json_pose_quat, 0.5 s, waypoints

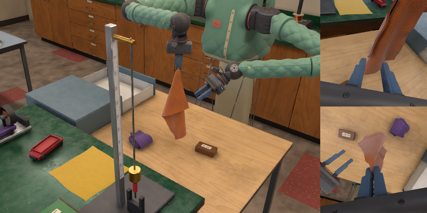R 788 147 417, 0 0 -100, 57 -82 0, 4. L 735 238 273, 70 -46 -55, -54 -84 1, 31. Base. Camera 1967 1014 1065, -66 -55 -51, -64 76 2
{"right": {"position": [0.788, 0.147, 0.417], "rotation": [0.002, -0.954, -0.301, 0.002], "gripper": 0.004}, "left": {"position": [0.735, 0.238, 0.273], "rotation": [0.137, 0.844, -0.247, 0.456], "gripper": 0.031}, "base": [0.000, 0.000, 0.000]}

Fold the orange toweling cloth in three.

{"right": {"rotation": [0.002, -0.954, -0.299, 0.002], "gripper": 0.000}, "left": {"position": [0.748, 0.232, 0.264], "rotation": [0.098, 0.838, -0.258, 0.470], "gripper": 0.028}}
